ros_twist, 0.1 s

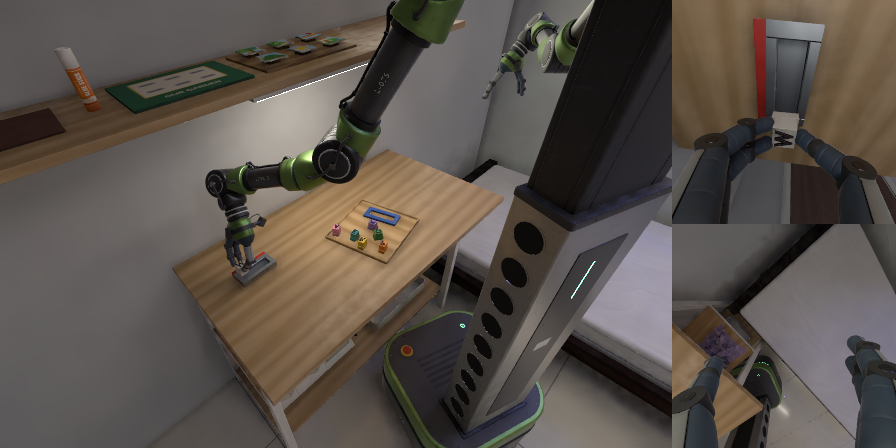R 598 -519 250, 4 -2 -100, -24 -97 1, 126, tips 0 -75 146, 12 74 147, -12 74 147. L 322 626 68, -6 24 -97, -92 -38 -4, 20, tips 0 19 145, 12 -18 147, -12 -18 147. Base. Camera -402 592 757, 72 -26 -65, -39 -92 -6

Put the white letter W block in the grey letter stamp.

right_twist: {linear: {x: 0.000, y: 0.000, z: 0.000}, angular: {x: 0.00, y: 0.00, z: 0.00}}
right_gripper: {position: 0.126}
right_thumb: {thumb_x: 0.000, thumb_y: 0.000, thumb_z: 0.000}
right_index: {index_x: 0.000, index_y: 0.000, index_z: 0.000}
right_middle: {middle_x: 0.000, middle_y: 0.000, middle_z: 0.000}
left_twist: {linear: {x: -0.004, y: 0.008, z: -0.009}, angular: {x: -0.02, y: 0.03, z: 0.00}}
left_gripper: {position: 0.005}
left_thumb: {thumb_x: 0.000, thumb_y: 0.000, thumb_z: 0.000}
left_index: {index_x: 0.000, index_y: 0.000, index_z: 0.000}
left_middle: {middle_x: 0.000, middle_y: 0.000, middle_z: 0.000}
cmd_vel: {linear: {x: 0.000, y: 0.000}, angular: {z: 0.00}}
